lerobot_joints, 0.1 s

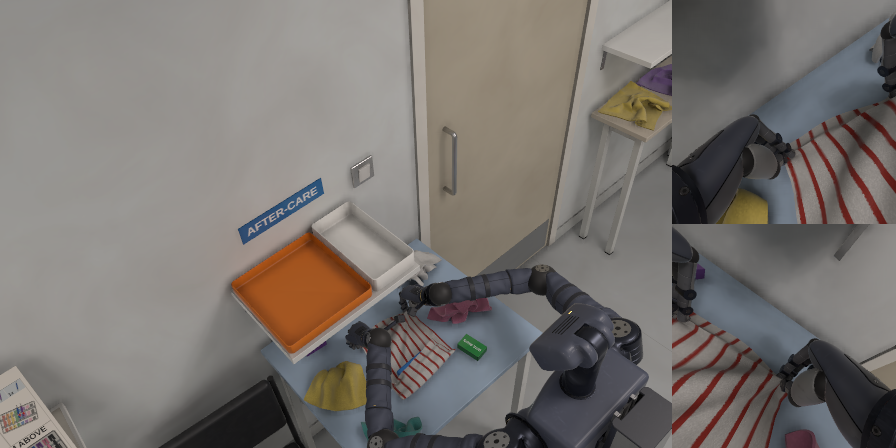R joints 73 20 -81 79 37 -65 67, 681 -36 34, 11 9 -99, 99 0 11, 0, tips 10 48 120, 19 54 125, 3 59 127, -13 49 122, -27 51 109. L joints 60 31 -60 83 35 -65 48, 689 149 35, 11 -9 -99, -99 0 -11, 0, tips 14 -55 118, 23 -51 126, 4 -48 125, -12 -51 121, -28 -53 109. Torso joints 590. Base. Camera -274 777 1763, 60 -37 -71, -63 -77 -13
{"right_j1.pos": 72.9, "right_j2.pos": 20.1, "right_j3.pos": -80.7, "right_j4.pos": 78.9, "right_j5.pos": 37.2, "right_j6.pos": -64.5, "right_j7.pos": 67.4, "right_grip.pos": 0, "right_thumb_x.pos": 9.8, "right_thumb_y.pos": 48.4, "right_thumb_z.pos": 120.0, "right_index_x.pos": 19.1, "right_index_y.pos": 53.7, "right_index_z.pos": 125.1, "right_middle_x.pos": 3.1, "right_middle_y.pos": 59.5, "right_middle_z.pos": 126.9, "right_ring_x.pos": -12.6, "right_ring_y.pos": 49.1, "right_ring_z.pos": 121.7, "right_little_x.pos": -27.4, "right_little_y.pos": 50.9, "right_little_z.pos": 109.1, "left_j1.pos": 60.1, "left_j2.pos": 30.7, "left_j3.pos": -59.6, "left_j4.pos": 83.1, "left_j5.pos": 35.5, "left_j6.pos": -65.3, "left_j7.pos": 48.2, "left_grip.pos": 0, "left_thumb_x.pos": 14.4, "left_thumb_y.pos": -55.3, "left_thumb_z.pos": 117.9, "left_index_x.pos": 23.5, "left_index_y.pos": -50.8, "left_index_z.pos": 125.9, "left_middle_x.pos": 3.7, "left_middle_y.pos": -48.3, "left_middle_z.pos": 124.6, "left_ring_x.pos": -12.2, "left_ring_y.pos": -51.0, "left_ring_z.pos": 121.4, "left_little_x.pos": -27.5, "left_little_y.pos": -52.6, "left_little_z.pos": 109.4, "t1.pos": 590.2, "forward.pos": 0.0, "left.pos": 0.0, "turn_left.pos": 0.0}

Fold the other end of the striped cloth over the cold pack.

{"right_j1.pos": 72.9, "right_j2.pos": 20.1, "right_j3.pos": -80.7, "right_j4.pos": 78.8, "right_j5.pos": 37.2, "right_j6.pos": -64.5, "right_j7.pos": 67.4, "right_grip.pos": 0, "right_thumb_x.pos": 19.1, "right_thumb_y.pos": 72.3, "right_thumb_z.pos": 106.9, "right_index_x.pos": 19.8, "right_index_y.pos": 35.0, "right_index_z.pos": 116.4, "right_middle_x.pos": 4.9, "right_middle_y.pos": 45.9, "right_middle_z.pos": 120.4, "right_ring_x.pos": -12.6, "right_ring_y.pos": 49.0, "right_ring_z.pos": 121.6, "right_little_x.pos": -27.4, "right_little_y.pos": 51.2, "right_little_z.pos": 109.1, "left_j1.pos": 60.1, "left_j2.pos": 30.7, "left_j3.pos": -59.5, "left_j4.pos": 83.0, "left_j5.pos": 35.8, "left_j6.pos": -65.2, "left_j7.pos": 48.1, "left_grip.pos": 1, "left_thumb_x.pos": 12.4, "left_thumb_y.pos": -43.3, "left_thumb_z.pos": 120.9, "left_index_x.pos": 24.4, "left_index_y.pos": -51.8, "left_index_z.pos": 126.4, "left_middle_x.pos": 3.2, "left_middle_y.pos": -51.6, "left_middle_z.pos": 125.4, "left_ring_x.pos": -12.2, "left_ring_y.pos": -52.5, "left_ring_z.pos": 121.4, "left_little_x.pos": -27.6, "left_little_y.pos": -54.6, "left_little_z.pos": 109.4, "t1.pos": 590.3, "forward.pos": 0.0, "left.pos": 0.0, "turn_left.pos": 0.0}
